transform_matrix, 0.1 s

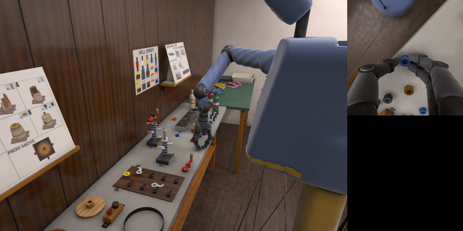R 514 -227 22, 0 1 -100, 64 77 1, 21, tips 0 -25 176, 15 18 178, -15 18 178. Base. Camera 10 971 736, 48 -80 -36, -86 -51 -1
matrix: -0.768 0.640 0.004 0.514 0.640 0.768 0.005 -0.227 0.000 0.007 -1.000 0.022; gripper: 0.021; thumb: 0.000 -0.025 0.176; index: 0.015 0.018 0.178; middle: -0.015 0.018 0.178
base: 0.000 0.000 0.000

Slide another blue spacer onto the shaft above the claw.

matrix: -0.768 0.641 0.012 0.515 0.641 0.767 0.015 -0.226 0.000 0.019 -1.000 0.024; gripper: 0.006; thumb: 0.000 -0.020 0.175; index: 0.015 0.015 0.177; middle: -0.015 0.015 0.177
